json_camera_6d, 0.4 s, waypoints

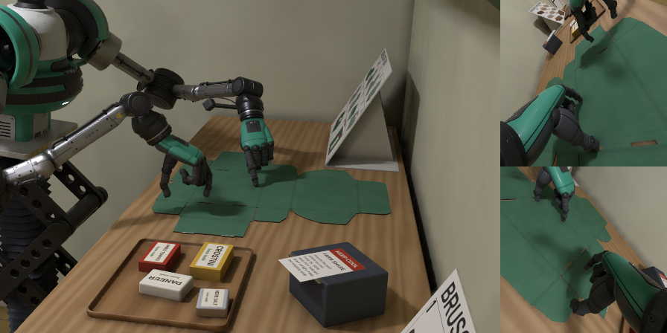R -136 55 1369, -3 95 30, 99 -1 12, 45, tips 15 6 123, 15 89 124, 6 43 75, -10 40 67, -21 39 60. L 7 21 1567, 8 95 31, -11 -30 95, 59, tips 14 4 125, 14 -96 125, 6 -45 63, -10 -43 56, -22 -42 51. Base. Camera 533, 2 -95 -32
{"right": {"position": [-0.136, 0.055, 1.369], "rotation": [-0.121, -0.304, 0.945, 0.992, -0.009, 0.124], "gripper": 0.045, "thumb": [0.015, 0.006, 0.123], "index": [0.015, 0.089, 0.124], "middle": [0.006, 0.043, 0.075], "ring": [-0.010, 0.040, 0.067], "little": [-0.021, 0.039, 0.060]}, "left": {"position": [0.007, 0.021, 1.567], "rotation": [-0.990, 0.113, -0.083, -0.113, -0.302, 0.947], "gripper": 0.059, "thumb": [0.014, 0.004, 0.125], "index": [0.014, -0.096, 0.125], "middle": [0.006, -0.045, 0.063], "ring": [-0.010, -0.043, 0.056], "little": [-0.022, -0.042, 0.051]}, "base": [0.000, 0.000, 0.000]}

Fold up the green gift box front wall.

{"right": {"position": [-0.134, 0.056, 1.370], "rotation": [-0.120, -0.302, 0.946, 0.992, -0.005, 0.125], "gripper": 0.047, "thumb": [0.014, 0.004, 0.123], "index": [0.015, 0.088, 0.124], "middle": [0.006, 0.044, 0.074], "ring": [-0.010, 0.040, 0.067], "little": [-0.021, 0.039, 0.060]}, "left": {"position": [0.006, 0.033, 1.572], "rotation": [-0.991, 0.104, -0.085, -0.114, -0.320, 0.940], "gripper": 0.057, "thumb": [0.015, 0.002, 0.125], "index": [0.015, -0.094, 0.126], "middle": [0.006, -0.044, 0.068], "ring": [-0.010, -0.041, 0.062], "little": [-0.021, -0.040, 0.055]}, "base": [0.000, 0.000, 0.000]}
